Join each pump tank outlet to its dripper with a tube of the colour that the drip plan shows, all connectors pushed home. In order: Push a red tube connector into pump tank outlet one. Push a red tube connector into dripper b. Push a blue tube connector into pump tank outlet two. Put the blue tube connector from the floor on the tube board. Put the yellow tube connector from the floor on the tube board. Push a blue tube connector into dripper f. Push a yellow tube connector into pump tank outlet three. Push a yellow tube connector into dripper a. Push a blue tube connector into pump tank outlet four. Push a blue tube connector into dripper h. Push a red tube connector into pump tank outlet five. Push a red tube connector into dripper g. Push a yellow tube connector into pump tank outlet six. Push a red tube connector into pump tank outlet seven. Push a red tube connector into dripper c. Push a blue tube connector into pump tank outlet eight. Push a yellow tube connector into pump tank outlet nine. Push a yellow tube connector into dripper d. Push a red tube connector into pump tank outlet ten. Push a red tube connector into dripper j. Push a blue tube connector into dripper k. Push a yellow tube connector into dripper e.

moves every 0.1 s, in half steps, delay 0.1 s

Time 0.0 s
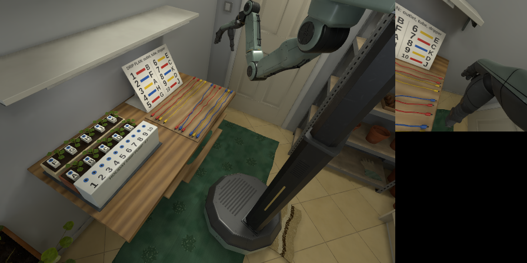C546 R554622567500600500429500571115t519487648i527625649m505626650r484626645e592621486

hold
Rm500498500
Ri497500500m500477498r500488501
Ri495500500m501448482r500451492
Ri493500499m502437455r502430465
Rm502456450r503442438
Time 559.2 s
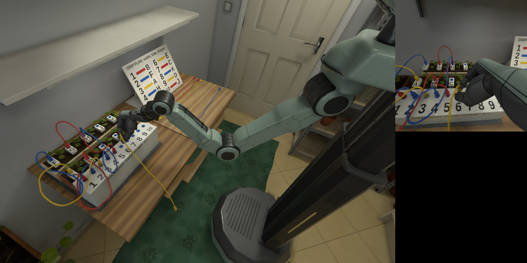C546 R432656384465586462433505574000t520543649i522570650m508554577r487551568e545658383

R493528504
R500516500t502514496i502487496
Rt502509498i501491498
Rt502508498i501492498
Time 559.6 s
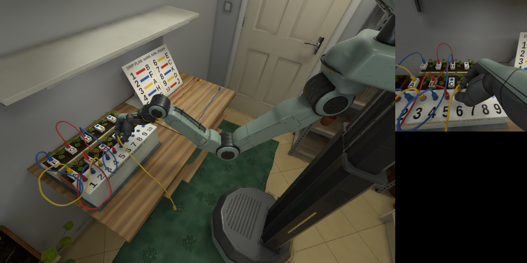C546 R431661385465586462433505574000t520543649i521571651m508554576r487551567e546660383

Rm500500501r500500501
hold
R500500500498500500500m500500502
R498508500
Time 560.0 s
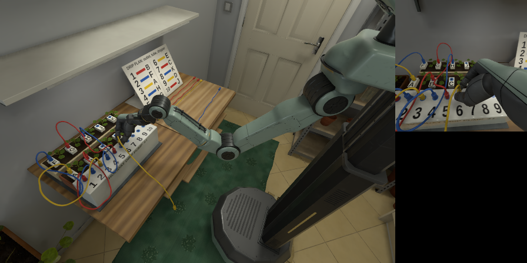C546 R431661385464585462433505574001t520543649i521571651m509554577r487551568e546660383

R498514502
R498510500
hold
Rt501510497i502491497
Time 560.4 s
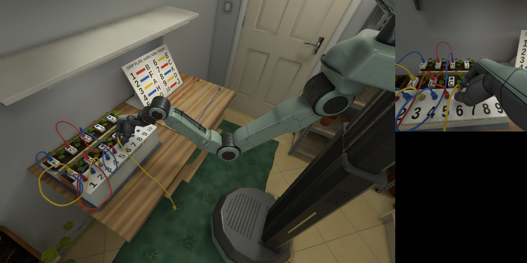C546 R430663385464585462433505574001t520543649i521571651m509554578r487551568e547660383

Rt501511497i502489497m500500499
Rt501513496i502488496r500500499
Rt501514495i502486495
R500504500t502519493i503481493m500500499
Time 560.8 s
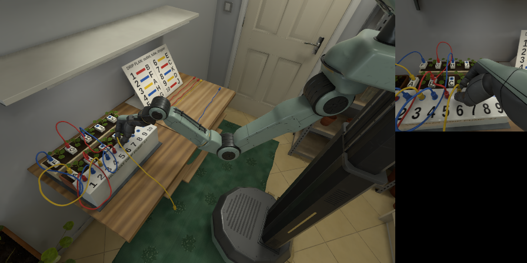C546 R430663385464585462433505574000t520543649i522570651m509554577r487551568e547660383

R500506500t502521493i503480493
R502508500500500498500
R502510500
hold
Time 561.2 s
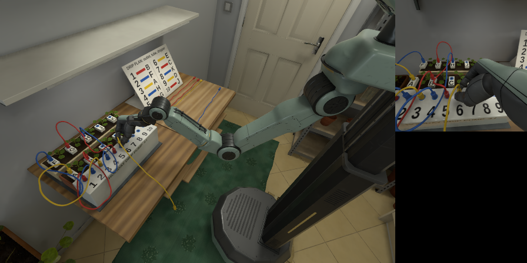C546 R431663385464585462433505574000t520544649i522571651m509554576r487551567e547660383

hold
hold
hold
R500498498
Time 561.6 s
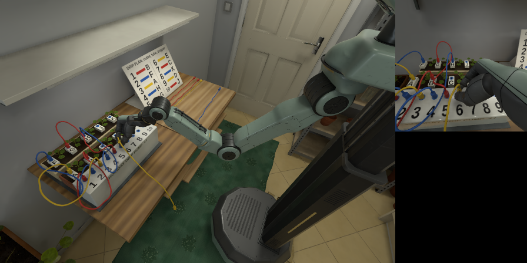C546 R431663385464585462433505574000t520544649i522571651m509554576r487551567e547660383

R500488498500500500500t501518494i503481493
R498488500t501517494i503482493
R500492500t501512496i502487496m500500499
R504496499t501508498i501492498
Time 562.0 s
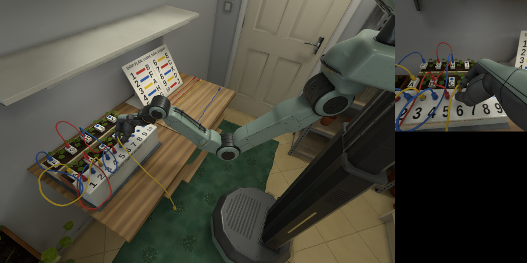C546 R431661385464585462433505574000t519543649i522570651m509554576r487551567e547660383

R505498497
R504502497t501508498m500500501r500500501
R502506500
R500510500
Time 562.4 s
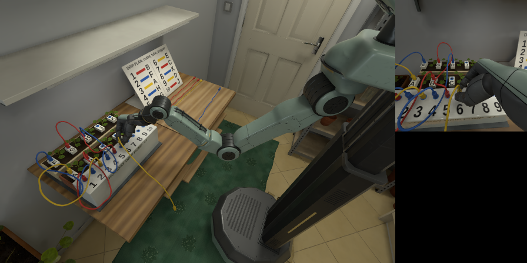C546 R431662384464585462433505574001t519543649i521571651m509554576r487551568e547660383

R500510500
R500508500t501509497i501491497m500500501
Rt501510497i502489497
Rt501512496i502488496m499500500
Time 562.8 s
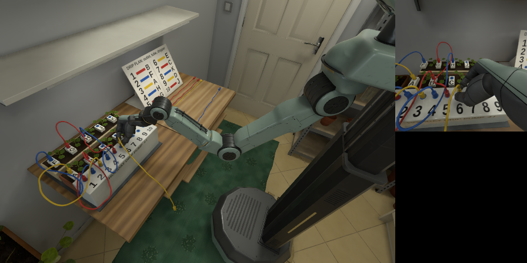C546 R431662384464585462433505574000t519543649i521571651m509554577r487551568e548661383

Rt501513496i502487496r500500499
Rt501515495i502486495m500500499
R500500500t501516495i502485495
R500490500
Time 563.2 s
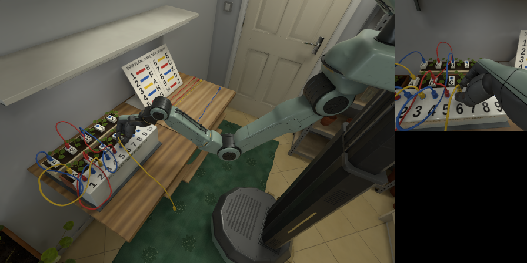C546 R431662384464585462433505574000t519543649i521570651m508554576r487551567e548661383

R500488500t502516495
R500490500t502512497i502489497m500500499
R498496500t502508498i501493498
R496498503i501492498m500500501r500500501
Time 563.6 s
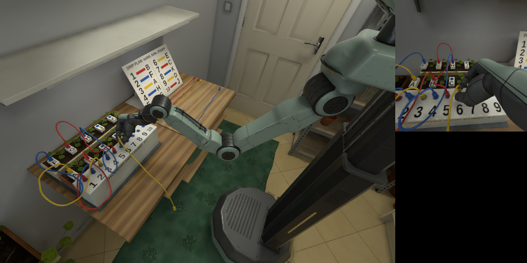C546 R431660384464585462433505574000t519543649i521571651m508554576r487551567e547660383

R496502503
R498506502
R500510502
R500512500
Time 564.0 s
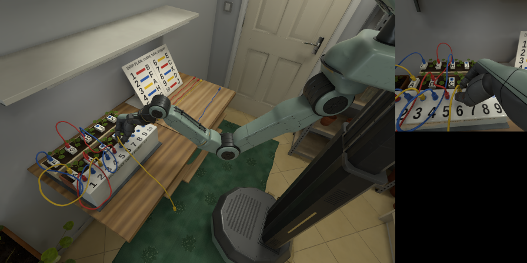C546 R431662385464585462433505574001t519543649i521571651m508554577r487551568e547660383

R500508500
hold
hold
Ri501491497
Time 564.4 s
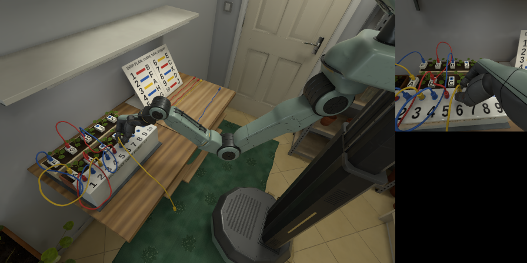C546 R431662385464585462433505574001t519543649i521571651m508554577r487551568e547660383

hold
Rt501509497i502490497
R500504500t501510497
Rm500500499r500500499
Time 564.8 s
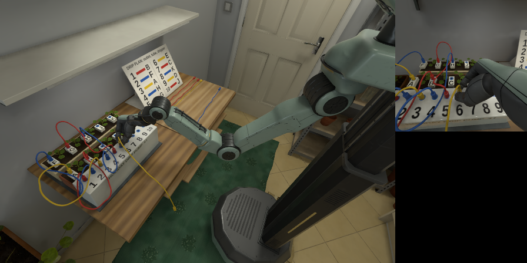C546 R431663385464585462433505574000t519543649i522571651m508554577r487551568e547660383

R500506500502500498500t501511497i501489497
Rt501513496i501487496
R500506498t502515495i502485495
Rt502517494i503483494
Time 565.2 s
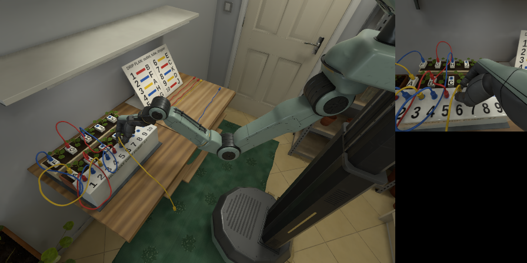C546 R431663385465586462433505574000t519543649i521570651m508554576r487551567e547660383

Rt502519494i503481493
Rt502520493i503479492
hold
Rt503523492i504478491
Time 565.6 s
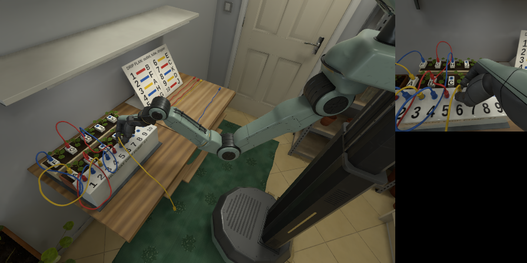C546 R431663385465586462433505574000t519543649i521570651m508554576r487551567e547660383

R502508500t505536484i507466483m500500501r500500501
R502510500t506545477i509457476
R500516500500500498500t506545476i509457475
R500524500499500496500t507545476m500500499r500500499
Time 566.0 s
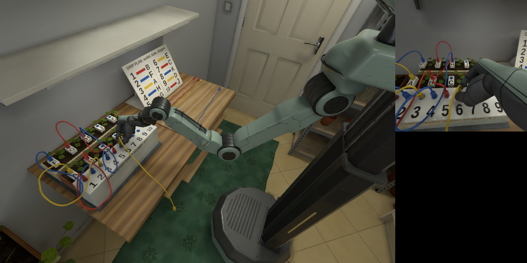C546 R431663385464585462433505574000t519544648i522569650m508554577r487551568e547660383

R502536500
R504548497501500494500
R504548497500500492500
hold
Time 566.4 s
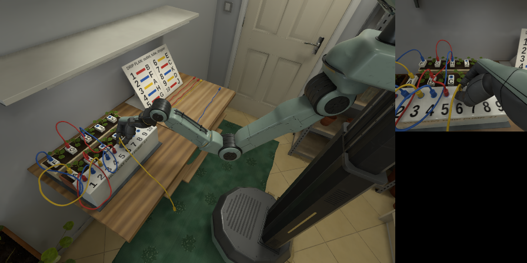C546 R431666385465586462433505574000t520545648i523570650m509554576r487551567e548661383

R500524500499500496500
R498506500500500500500
R498502500
R500502502
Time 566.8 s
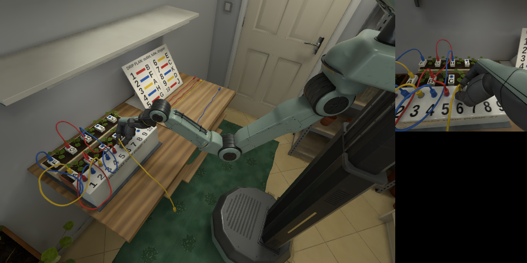C546 R431665385465585462433505574000t519545648i522570650m509554576r487551567e548661383

R500502502
hold
hold
R500496502t506541479i508458477
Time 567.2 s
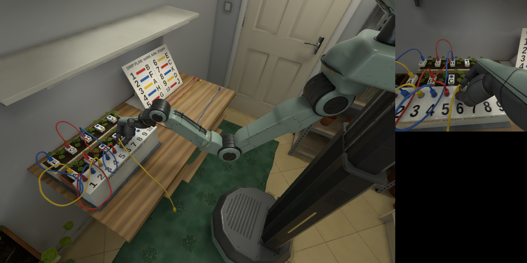C546 R431665385465586462433505574000t519545648i522570650m509554576r487551567e548661383

R500492502t506537483i507462481
Rt505534485i506465483
R500492502500500502500t506531486i506468485
Rt505530487i505470486
